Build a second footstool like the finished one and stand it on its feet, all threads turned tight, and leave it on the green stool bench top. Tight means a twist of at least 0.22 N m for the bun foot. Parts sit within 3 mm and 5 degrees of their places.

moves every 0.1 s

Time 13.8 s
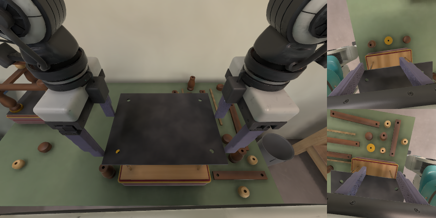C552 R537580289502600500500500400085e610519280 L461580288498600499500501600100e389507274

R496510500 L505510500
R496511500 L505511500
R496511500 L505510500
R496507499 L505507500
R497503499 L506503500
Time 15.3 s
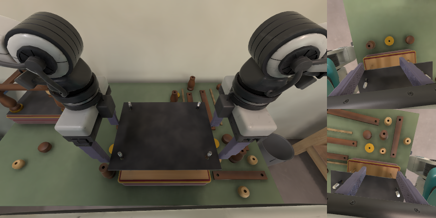C552 R537592288502600500500500400085e610525281 L461592288498600499500501600100e389511277

R496534500e502515501 L505534501
R495537500e500515502 L505537500
R495537500 L505537500
R495535500 L505535500
R496528500 L505528501
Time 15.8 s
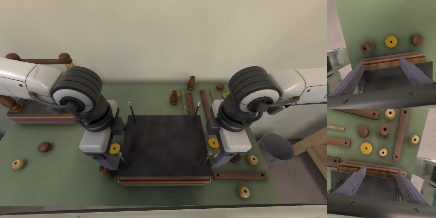C552 R537609288502600500500500400085e610534283 L461609288498600499500501600100e391521282

R496521500 L505520501
R495514500 L505513500
R496508500 L504508500501500498500
R498503501 L502503501
R500500501 L500500501
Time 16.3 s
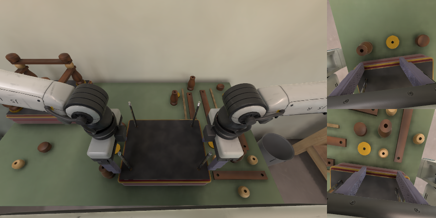C552 R537618289501600500500500400085e610538283 L461618288498600499499501600100e392525283

R503497500 L497497501e494496495
R505496500 L495496500
R504497500 L496497500
R502499500
hold
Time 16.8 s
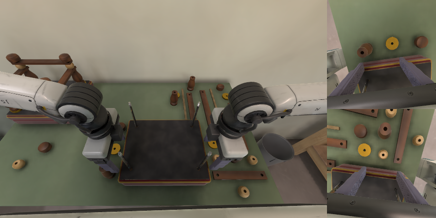C552 R539617289500600500500500400085e612538281 L460617288500600500500500600100e390524281

hold
R501493501500498500479 L498492501500500499464
R503486504499494502500 L496484504500499496500
R507482510496485505500 L490481512500498489500
R511482516493476508500 L484484519500498483500
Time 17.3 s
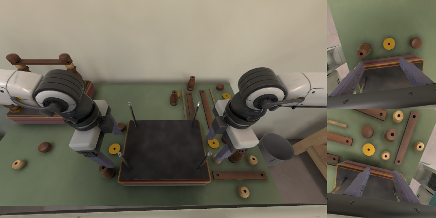C552 R541611292495600496517497401064e615536278 L456611292511599500498500600092e382523274

R514488521492469511500 L481497522500498480500
R516496523493465513500 L482512521501498482500
R517507523494466514500 L488530514501499488500
R515517521496470514500 L494543507500499495500
R510533514498479511500 L498539503500500499500e503512507
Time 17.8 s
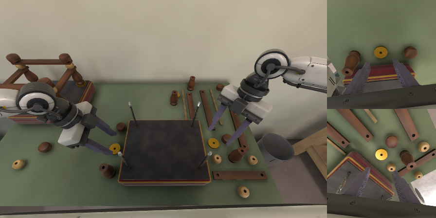C552 R548613303480595478566496425064e621539271 L450622299534594501495501600064e369534257

R505543508499488506500e496515504 L500526501e503505506
R502538503 L500512500501500500500e501502503
R501525501501498500500
R500512500
L500500499
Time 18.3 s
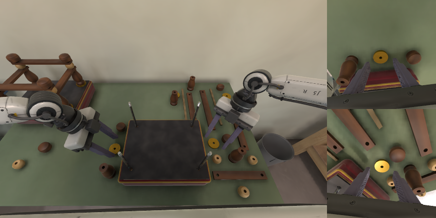C552 R550629305477594474574500433064e619545273 L450629300534594501496500600064e370536259

R500500500
hold
R500500500 L500501500
R500505500 L500506500
R500512500 L500511500
R500515500 L501514500
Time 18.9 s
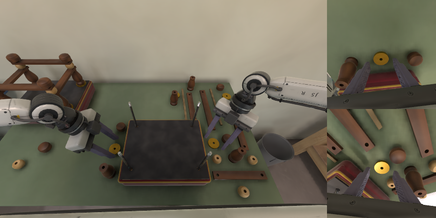C552 R550631305477594475574500433064e618546273 L450631300534594501496500600064e371537260

R500514500500501500500 L501514500
R500509500 L500509500
hold
hold
hold
R500500500500500500460 L500500500500499499460
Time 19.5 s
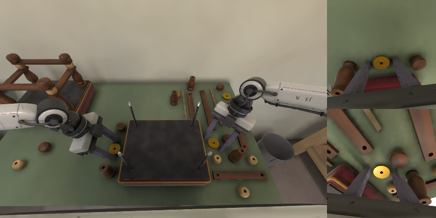C552 R550635305477594475573500432064e618547273 L450635299534594501496500600064e371538261

R500500500500500500460 L500500500500499499460
R500500500500500500460 L500500500500500500460
R500500500500500500460
R500500500500500500490 L500500500500500500460
R500500500500500500490 L500500500500500500490
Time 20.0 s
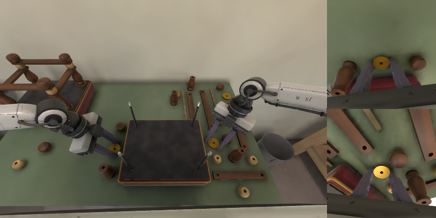C552 R550635305477594475574500432045e618547273 L450635299534594502495500600045e371538261

R500497500500500500490 L500496500500500500490
R500490500 L501488500500500500490
R499478499 L503475502
R498464498500499500500 L504458504
R496452495500498500500 L508443507500501500500e501479499
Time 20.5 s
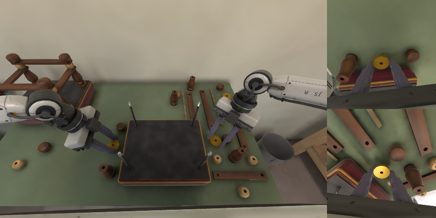C552 R550626304477594475574500433045e619544272 L451624300534594502495500600045e370535259

R492443488500497500500e505478497 L512436509e504474504
R488441482500495500500e503477499 L516434512499502500500
R483443476499494500500 L519434515
R481447471499493500500 L521437516500501500500
R479448469499492500500 L521443516500501500500
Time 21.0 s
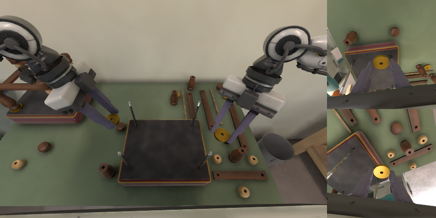C552 R543598295479594474579500438045e620533272 L459592306534594501497500600045e375521264

R479451469499492501500 L519454514500502500500e517477515
R480458472499493501500 L514470511
R483468477499494500500 L508484507
R488479484499496500500e493487506 L503494503
R493488491499498501500
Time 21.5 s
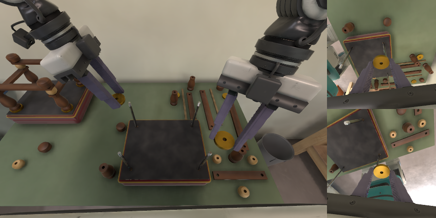C552 R533575280483594471586500450045e615524277 L466574312534594500499501600045e382514270

R498495496
R500499499
L500500500
hold
R498501500 L501500501
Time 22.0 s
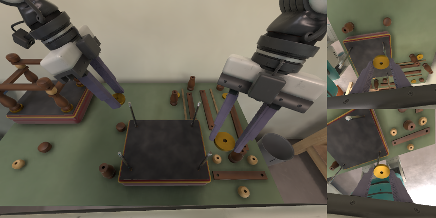C552 R532574279483594471587500450045e615523277 L466574312534594500499500600045e381514270

R496502498500500501500 L504502502501500499500
R492504495501500502500 L508504504502500497500
R488507493502500504500 L512507507502500496500
R487508492502500505500 L513507507502500495500
R490506494501500504500 L511506506501500496500
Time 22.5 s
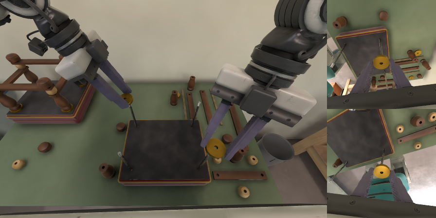C552 R527577276477593473587506450045e615525277 L472577315540592503499498600045e382516271

R494505496 L506505503501500498500
R497507498 L502507501
R500510499 L500510500
R501512500 L499511500
R501513500 L499512499
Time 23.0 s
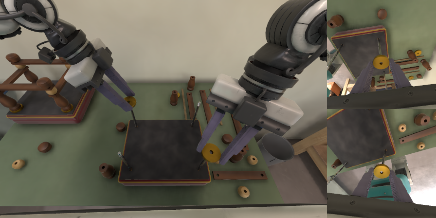C552 R526582275476593473586507450045e615527277 L473582316541591503499497600045e382518272

R501513500 L499513499
R501518500499500497500 L499519499499500503500
R500528500498500494500e489505512 L500530499497500506500e511502512
R500540500498500493500e487510514 L500541499496500506500e514505515
R500549501e491519509 L500549500498500504500
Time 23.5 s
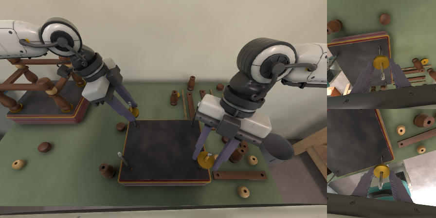C552 R526595275483594470587500450045e612531281 L473595316535594501499500600045e385521276

R500550500e497523503 L500550500e504510507
R500543500e499520501 L500543500e502520506
R500531500 L500531500e500521504
R500519500 L500520499e500512502
R500510500 L500510499e502504502
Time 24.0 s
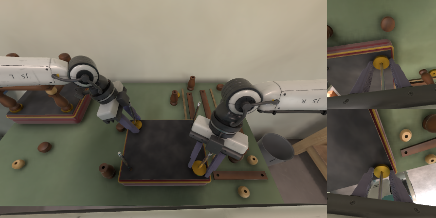C552 R526616275483594470587500450045e611541282 L473616316534594501499500600045e387529280

L500503500
hold
hold
R500501500500500500519 L500500500500500500515
hold
hold
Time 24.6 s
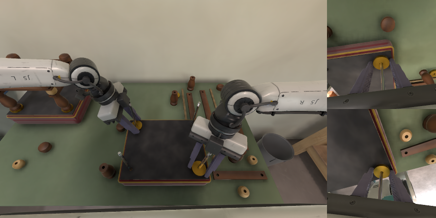C552 R526617275483594470587500450052e610541282 L473617316534594501499500600057e388530280

hold
R499500501
R502496504500502499500 L500494500
R505491510501505499500 L500485500
R512486521501510498500 L501469501
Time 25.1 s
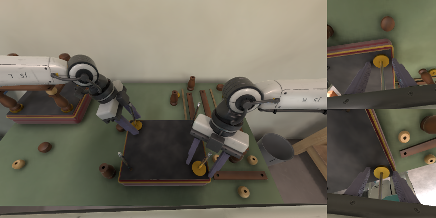C552 R527615277483594472585500447064e612540281 L473614316534594501499500600060e387529280

R519485532502516496500 L502455501
R526489545503523496500 L503444503
R531495554503528496500 L504439504500499500500e502474495
R534501558503530496500 L507442508e508473499
R534504559503531496500 L511452513499498500500e513478504
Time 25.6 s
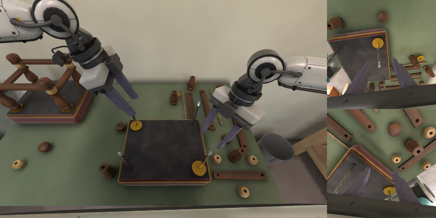C552 R542611302480597484554497416064e619537274 L475584318534594502498499600060e388516278

R534508560503531497500 L518472521499496499500
R534511560503531499500 L524493528500495499500
R534512560503531500500e499500502 L530513536500494500500
R534512560503531500500 L535526541501492499500
R534512560503531501500 L537534543501492499500
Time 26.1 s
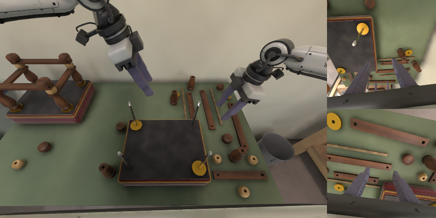C552 R558615332477597499503500400064e619537274 L487580332534594503489500599060e404515288

R534513559503531503500 L536537543501492499500
R533513559503531504500 L536538544501492499500
R532513558503530504500 L535538543501492498500
R528516551503526504500 L531539537502493498500
R522518541503521504500 L525537530502494499500
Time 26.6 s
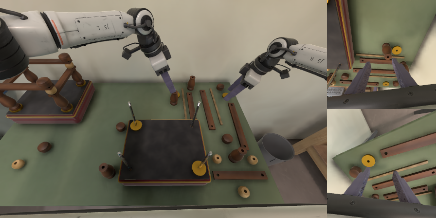C552 R578623365475595517444501417064e611543282 L508602356536593509474501596060e430529298

R514516528502514503500 L516529521502496500500
R507513517501508502500 L509520512
R502507508 L503510506501498499500
R500502503501501500500
hold
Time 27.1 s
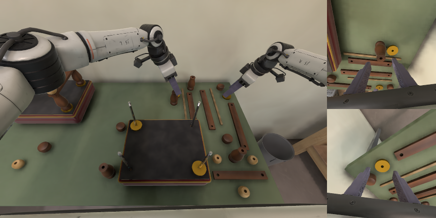C552 R583628374474594522433499426064e605547286 L513611363536593511469501595060e440536299

hold
R500507500 L500506500
R499513500 L500513500
R499516500 L500522500
R499514500 L499528501
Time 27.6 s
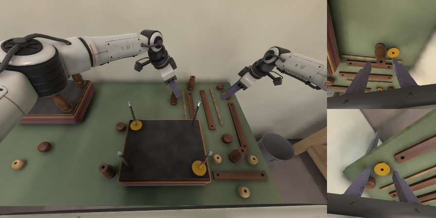C552 R583632374475594523433500426064e604550286 L513615363536593511469500595060e440539299

R499509499 L500532500
L500531500501501501500
L500524500
R501500500 L500515500500500500500
L500507500
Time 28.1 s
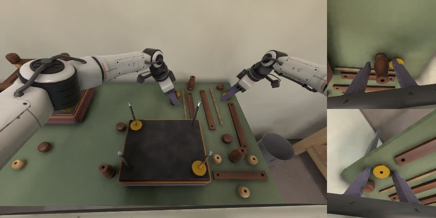C552 R583635374475594523433500426064e604551286 L512631363536593511470500595060e444548298

hold
hold
hold
R500500500501500500460 L500500500500500500460
R500500500501500500460 L500500500500500500460
R500500500500500500460 L500500500500500500460
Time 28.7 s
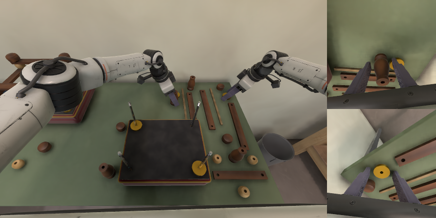C552 R583635374475594524433500426064e604551286 L513631363536593511470500595059e444548298

L500500500500500500460
R500500500500500500460 L500500500500500500490
R500500500500500500490 L500500500500500500490
R499496499500500500490 L499496499500500500490
R498490497500500500490 L497489497e491488502
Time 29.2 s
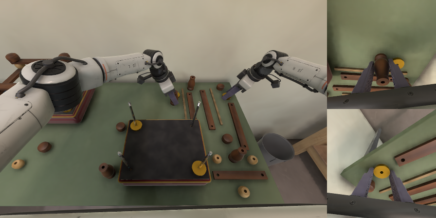C552 R582634374475594523433500426045e604550286 L512630362536593511470500595040e443548298

R494479492 L492477493
R487468485 L485464487
R480460476 L476455479
R473457468 L469452471499501500500
R469459463499501500500e521475480 L465452467
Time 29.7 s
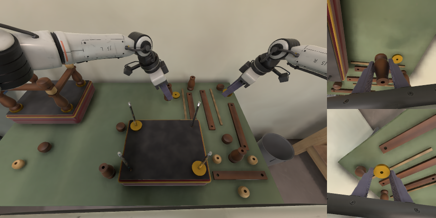C552 R574617364475594524432501426045e615541277 L502611354536593512470499595040e423531298

R467460460 L464452466499501500500
R467460460 L463453466499502500500e453468477
R467460460 L463453466
R466461460499500501500 L462454465
R466461460499501501500 L462455465499501500500
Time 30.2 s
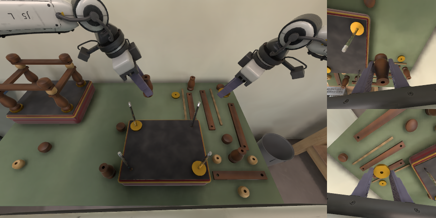C552 R556596342475594524431501427045e622531269 L482586335536592512472499596040e397515284

R466461460 L462460466
R466462460499500500500 L463468466499502501500
R467466461499500500500 L469478471
R468473463 L479488480
R474481471499500500500 L488494490
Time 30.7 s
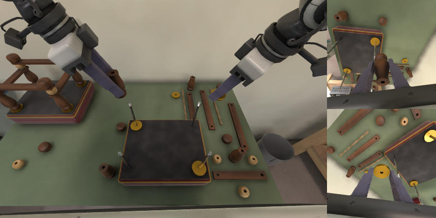C552 R539577321476594525430501428045e621523269 L465571319536593511473499596040e380512268

R483489481
R490494490
R496498495
L500500500
hold
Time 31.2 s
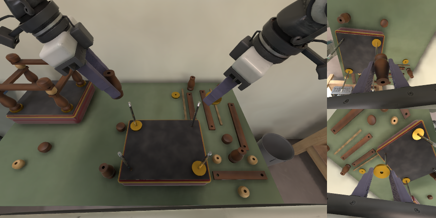C552 R534574315476594524430500428045e619521271 L464570318536593510474500596040e380512267

hold
R497501502501501501500 L503502499500500499500e501497499
R492503503501501502500e499499502 L508503498
R486506503501500504500e497500504 L514505496501500498500
R482507505502499505500e496503506 L517508495501500497500
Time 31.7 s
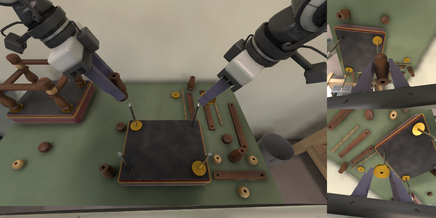C552 R530576316473593525430499429045e618521272 L467572317537592511473500596040e380511267

R484507504502500504500e496504506 L514508495501500497500
R490505503501500503500e498502503 L510505497501500498500
R495506501 L505506499
R499509500 L501508499
R501511499 L499511499
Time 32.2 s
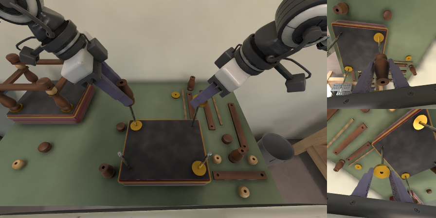C552 R525580317469591526430497428045e617522274 L472576316540591512473499596040e381513269

R501512499 L499512499
R501513500 L499512500
R501515500500500499500 L499515500499500501500
R500524500498500495500 L500524500498500503500
R500536500497500492500 L500533500498500504500
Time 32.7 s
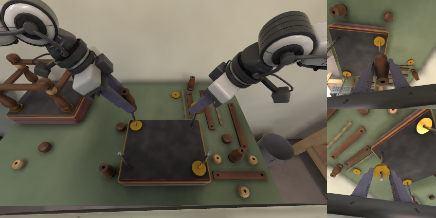C552 R525591317473593525430499428045e616526276 L472586316538592511473500596040e381516271

R500547501 L500544500499500503500
R499550500e497519506 L500549500
R500545500e497518504 L500544500
R500537500500500500500e497517504 L500535500
R500524500e497511503 L500523500
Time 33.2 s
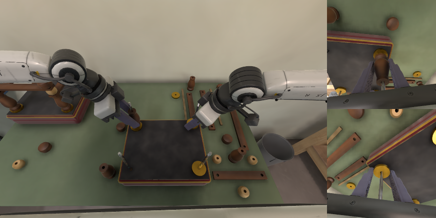C552 R525615317476594524430500429045e613535280 L472609316536593510473500596040e384524276

R500513500 L499513500
L499505500
hold
L500501500
hold
R500501500500500500515 L500501500500500501517
hold
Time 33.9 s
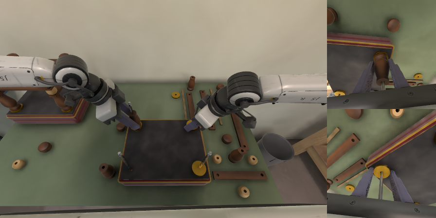C552 R525617317476594524430500429045e612536281 L472611316537592510473500596040e384525276

hold
hold
hold
hold
R501500500 L500498500
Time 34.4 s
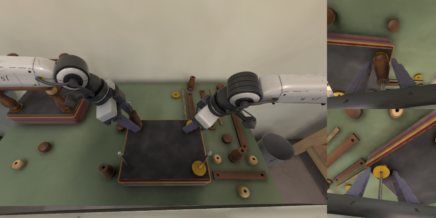C552 R525617317475594524430500429060e612536281 L472611316536593510473499596057e384525277

R504496498500496499500 L500492500
R508491495499491498500 L500484500e499490497
R516485489498482497500 L501469501e499483495
R525483483498472496500 L501454502
R532486479498464496500 L503444503
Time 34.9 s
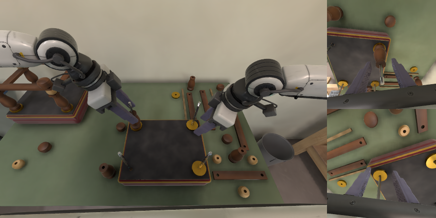C552 R534610311474596513458501409060e618533274 L472594317536593511473499596057e384519274

R535491477497460497500 L506443506500499499500
R536496476497458498500 L510455513500498499500
R537497476498457500500 L514472520500497499500
R537499475497457502500 L521495528500496499500e522494518
R536501476497458504500 L526514536501495498500e528501524
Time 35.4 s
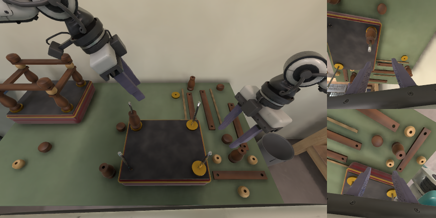C552 R554608298473596488535498406060e628534259 L480579327537592513468500595057e390512278

R534505478497461505500 L529529541501494497500
R530508481498466506500 L531537543502494497500
R521508486499476505500 L531540544502494497500
R513507492499485503500 L532540544502493497500
R506504496499493501500 L531541544503493497500
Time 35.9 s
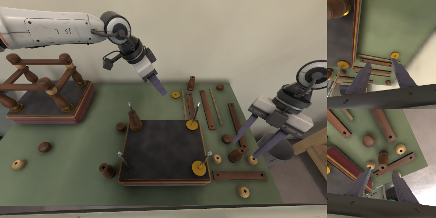C552 R566612290474593473573500432060e631536252 L498599351540590519457500590057e409522292

L531542544503493497500
L531542543502494497500
L530542542502494497500
L526542537503494497500
L520539529503495498500
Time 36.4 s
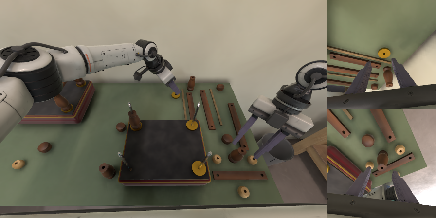C552 R566612290474593472574500432060e631536252 L512619370542587524449501586057e435542299

L512530519502497499500
L506520511
L502510505501499500500
hold
hold
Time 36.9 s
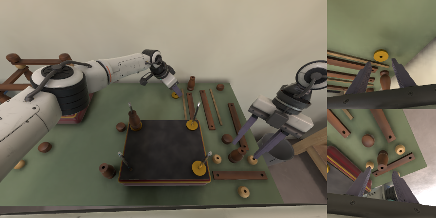C552 R566612290474593472574500432060e631536252 L516628376542587527446500584057e447550297

hold
hold
R500505500 L500507501
R500512500 L500513501
R500521500 L501516500
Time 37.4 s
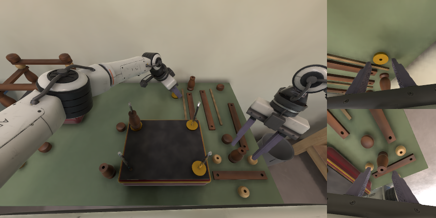C552 R566614290474593472574500432060e631537252 L516631376542587527446500584057e448552297

R500528500e498503506 L501514500
R499532500 L500509500
R500530501
R500523500 L500500500
R500515500
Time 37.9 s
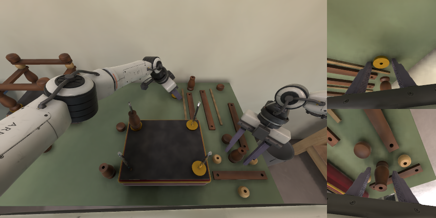C552 R566629290474592472574500432060e629540256 L516635376542587527446500584057e451555296

R500507500
R500502500
hold
hold
R500500500500499500460 L500500500500500500460
R500500500500499500460 L500500500500500500460
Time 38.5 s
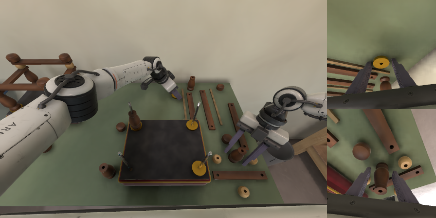C552 R566631290475593472574500433060e629540257 L516635376542587527446500584057e451555296

R500500500500500500460 L500500500500500500460
hold
R500500500500500500460 L500500500500500500460
R500500500500500500490 L500500500500500500490
R499496500500500500490 L499496499500500500490
